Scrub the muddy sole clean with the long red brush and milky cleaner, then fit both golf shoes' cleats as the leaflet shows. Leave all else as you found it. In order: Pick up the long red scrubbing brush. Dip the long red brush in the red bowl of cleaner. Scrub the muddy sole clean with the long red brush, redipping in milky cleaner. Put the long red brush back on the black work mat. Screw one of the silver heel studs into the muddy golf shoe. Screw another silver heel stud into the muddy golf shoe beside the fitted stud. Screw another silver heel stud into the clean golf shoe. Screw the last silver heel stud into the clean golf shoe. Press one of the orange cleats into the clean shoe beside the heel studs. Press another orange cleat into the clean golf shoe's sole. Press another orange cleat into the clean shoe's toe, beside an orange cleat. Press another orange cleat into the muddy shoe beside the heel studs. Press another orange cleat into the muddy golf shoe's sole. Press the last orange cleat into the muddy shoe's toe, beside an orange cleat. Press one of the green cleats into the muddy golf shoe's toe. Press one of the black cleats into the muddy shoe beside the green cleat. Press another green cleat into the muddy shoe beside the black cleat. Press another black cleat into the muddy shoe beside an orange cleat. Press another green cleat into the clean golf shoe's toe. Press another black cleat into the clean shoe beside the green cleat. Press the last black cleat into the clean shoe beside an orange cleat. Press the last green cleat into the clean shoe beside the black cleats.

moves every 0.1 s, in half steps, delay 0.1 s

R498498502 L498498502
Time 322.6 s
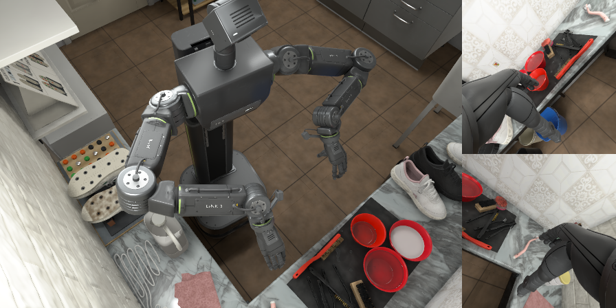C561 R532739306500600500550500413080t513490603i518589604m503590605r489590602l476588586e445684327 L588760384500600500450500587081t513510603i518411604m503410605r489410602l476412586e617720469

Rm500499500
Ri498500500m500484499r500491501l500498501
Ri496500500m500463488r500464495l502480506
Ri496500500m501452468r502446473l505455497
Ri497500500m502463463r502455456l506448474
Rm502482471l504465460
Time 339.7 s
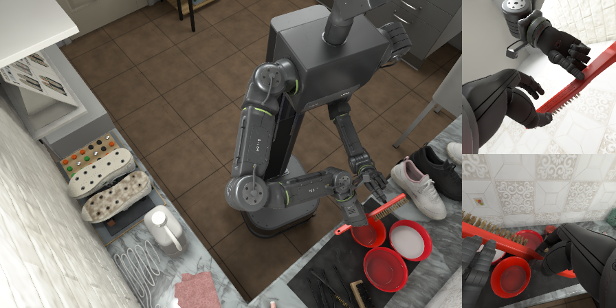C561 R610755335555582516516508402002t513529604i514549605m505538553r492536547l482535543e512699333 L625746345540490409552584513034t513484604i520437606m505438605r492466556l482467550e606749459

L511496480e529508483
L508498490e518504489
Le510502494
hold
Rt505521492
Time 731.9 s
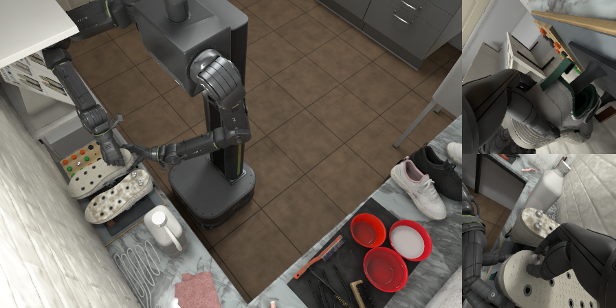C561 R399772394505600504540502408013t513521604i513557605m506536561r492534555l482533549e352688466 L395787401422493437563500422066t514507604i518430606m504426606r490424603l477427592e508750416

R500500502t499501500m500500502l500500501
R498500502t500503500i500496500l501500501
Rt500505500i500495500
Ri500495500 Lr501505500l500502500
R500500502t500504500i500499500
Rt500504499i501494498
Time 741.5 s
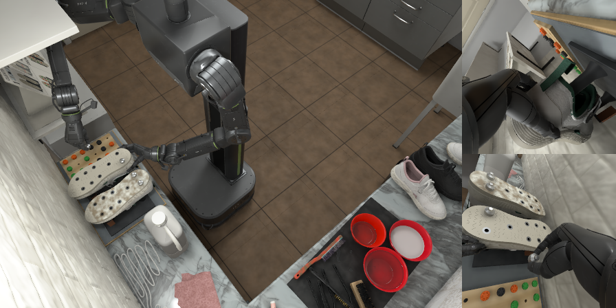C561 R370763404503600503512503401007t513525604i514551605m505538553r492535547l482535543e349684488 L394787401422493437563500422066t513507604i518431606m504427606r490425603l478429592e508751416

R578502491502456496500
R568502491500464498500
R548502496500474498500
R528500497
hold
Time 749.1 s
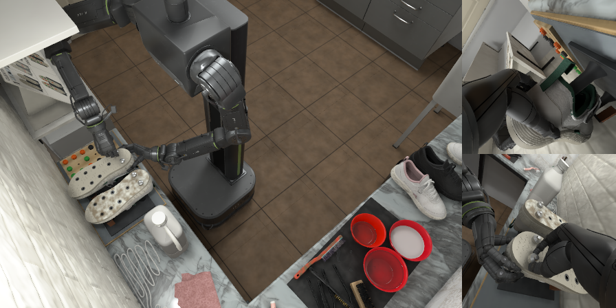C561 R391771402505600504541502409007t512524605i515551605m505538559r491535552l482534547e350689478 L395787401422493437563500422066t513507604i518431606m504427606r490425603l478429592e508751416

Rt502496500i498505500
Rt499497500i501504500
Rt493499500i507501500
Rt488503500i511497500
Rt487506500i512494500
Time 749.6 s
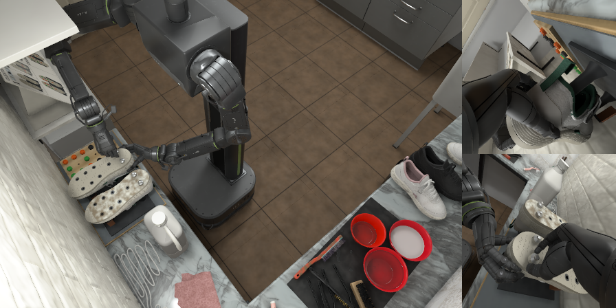C561 R391771402505600504541502409013t511521604i517555605m505538559r491535552l482534547e350689478 L395787401422493437563500422066t513507604i518431606m504427606r490425603l478429592e508751416

Rt493507500i507493500
Rt501510499i499491498
Rt508512498i493488496
Rt510513498i492487496
Rt511508499i495491497
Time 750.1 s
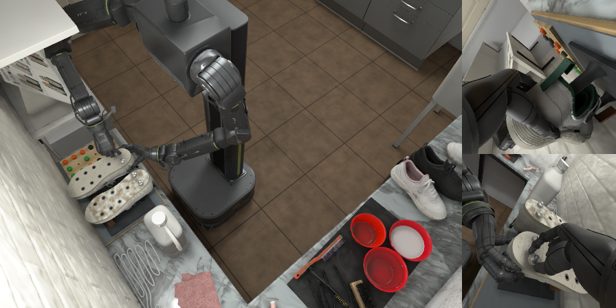C561 R391771402505600504541502409000t503529604i523546605m505538559r491535552l482534547e350689478 L395787401422493437563500422066t513507604i518431606m504427606r490425603l478429592e508751416

hold
Rt512509498i496491496
Rt511510497i495491495
Rt511511496i494490495
Rt511512496
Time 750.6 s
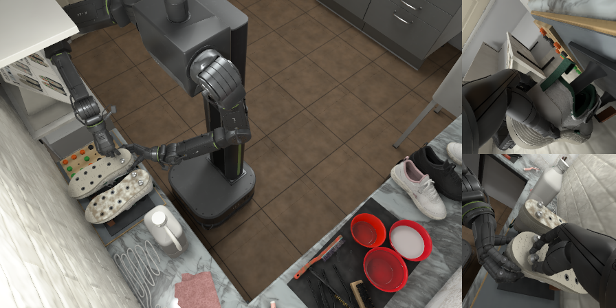C561 R391771402505600504541502409004t506526605i521548605m505538559r491535552l482534547e350689478 L395787401422493437563500422066t513507604i518431606m504427606r490425603l478429592e508751416

Ri496489495
Rt509514495
hold
Rt503499499i498502500 Lt498467502r500504500l500503501
Rt502496500i498505500
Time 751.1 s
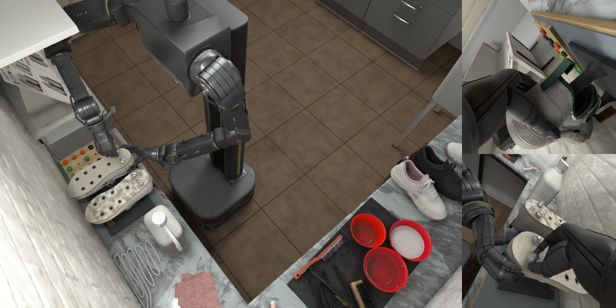C561 R391771402505600504541502409007t513525605i514551605m505538559r491535552l482534547e350689478 L395787401422493437563500422066t513507604i518431606m504427606r490425603l478429592e508751416

Rt501496500i500505500
Rt496498500i505503500
Rt490501500i510499500 Ll500502500
R502500500t487505500i512495500
Rt490507500i509493500
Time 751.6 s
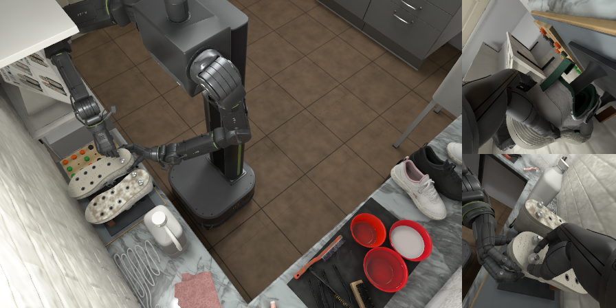C561 R391771402505600504541502409012t508521605i520555605m505538559r491535552l482534547e350689478 L395787401422493437563500422066t513507604i518431606m504427606r490425603l478429592e508751416

Rt497508500i502492499
Rt506511499i496489497
Rt510513498i493487496
Rt511508499i494491497
hold
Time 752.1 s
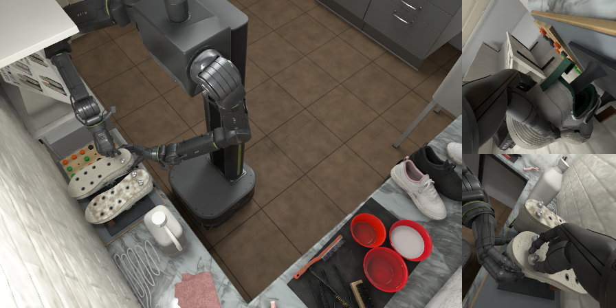C561 R391771402505600504541502409000t503529605i524546605m505538559r491535552l482534547e350689478 L395787401422493437563500422066t514507604i518431606m504427606r490425603l478429592e508751416

Rt511508498
Rt511509497i495491496
Rt511511496i495490495
Rt511511496i495490495
Rt510513496i496489495
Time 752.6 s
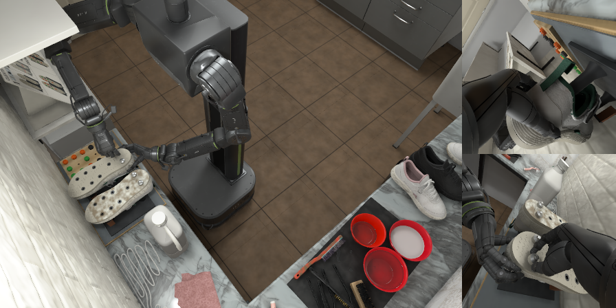C561 R391771402505600504541502409005t507526605i519549606m505538559r491535552l482534547e350689478 L395787401422493437563500422066t514507604i518430606m504427606r490425603l478429592e508751416

Rt510514495i497488495
hold
Rt504500499i498501500
Rt502497500i499504500
Rt501496500i499505500
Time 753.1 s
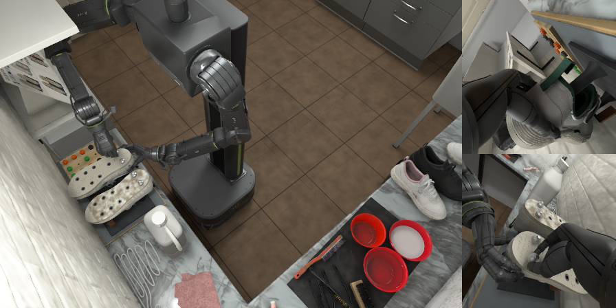C561 R391771402505600504541502409008t514524605i513552605m505538559r491535552l482534547e350689478 L395787401422493437563500422066t514507604i518430606m504427606r490425603l478429592e508751416

Rt498497500i503503500
Rt492499500i508501500
Rt487503500i512497500
Rt487506500i511494500
Rt494508499i505493499
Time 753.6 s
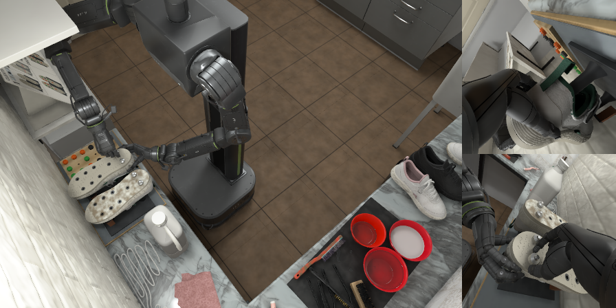C561 R391771402505600504541502409011t505522605i522554606m505538559r491535552l482534547e350689478 L395787401422493437563500422066t514507604i518430606m504427606r490425603l478429592e508751416

Rt503511499i498490498
Rt509513498i493487496
Rt512509499
hold
Rt511508498i495491496
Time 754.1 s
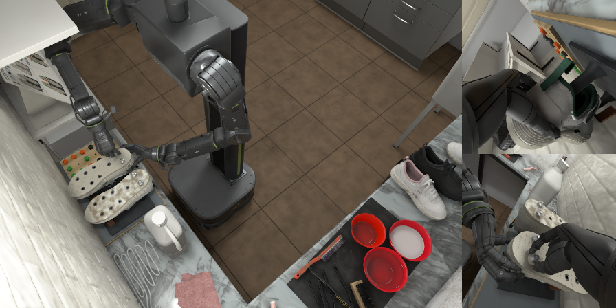C561 R391771402504600504541502409001t504529604i523547605m505538559r491535552l482534547e350689478 L395787401422493437563500422066t514507604i518431606m504427606r490425603l478429592e508751416

hold
Rt511510497i494490495
Rt511511496
Rt511512496i495490495
Rt511513495
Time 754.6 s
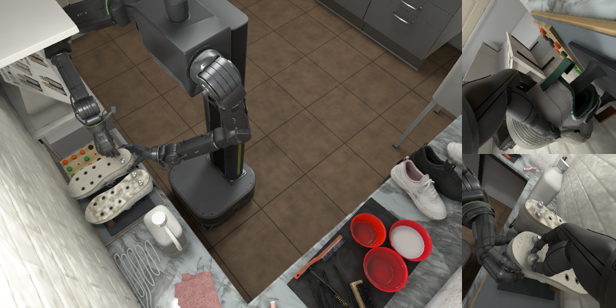C561 R391771402505600504541502409005t507526605i519549605m505538559r491535552l482534547e350689478 L395787401422493437563500422066t514507604i518430606m504427606r490425603l478429592e508751416

hold
Rt505500500i497501500
Rt504498500i497503500
Rt502496500i497505500
Rt500497500i500504500
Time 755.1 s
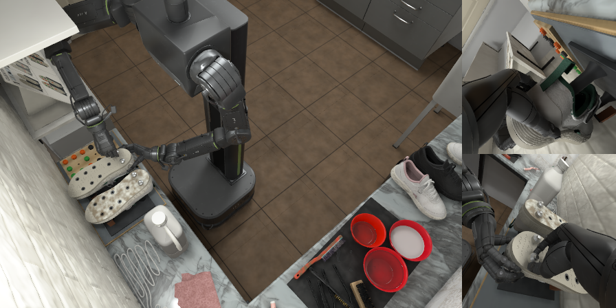C561 R391771402505600504541502409010t514523605i513553605m505538559r491535552l482534547e350689478 L395787401422493437563500422066t514507604i518430606m504427606r490425603l478429592e508751416

Rt494498500i506502500
Rt489502500i511498500
Rt487505500i512494500
Rt491507500i508493500
Rt500509499i501491498
